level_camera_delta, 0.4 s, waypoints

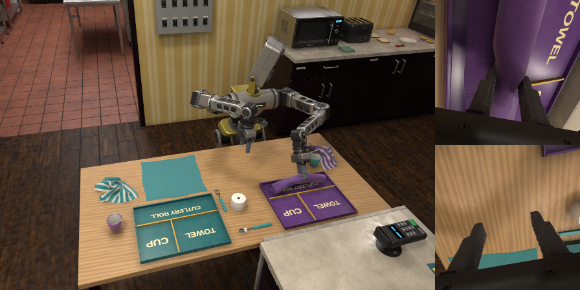R 177 982 1359, 0 100 1, 35 1 -94, 58. L 477 1112 1299, 16 84 -52, 25 -55 -80, 29. Base. Camera 1178, 2 58 81, 100 -4 0

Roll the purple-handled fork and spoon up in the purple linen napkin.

R559485508501505501500 L489472526477500493496 B500500500
